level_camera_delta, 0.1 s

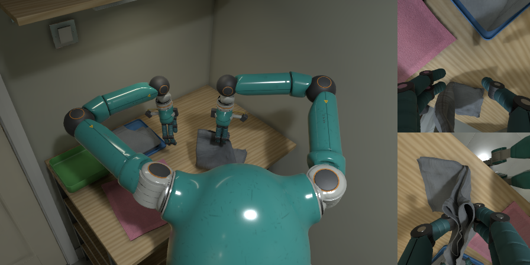R 120 852 900, 0 100 -5, -16 -5 -99, 0, tips 0 -10 145, 12 4 147, -12 5 147. L -63 898 961, 20 98 -3, 14 0 99, 56, tips 0 37 145, 12 -36 147, -12 -36 147. Base. Camera 1820, 3 67 74, 100 -4 0

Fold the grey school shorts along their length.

R503511515498500500501t500525485i500480489m500479489 L500500500500500500501t500500500i500500500m500499500 B500500500
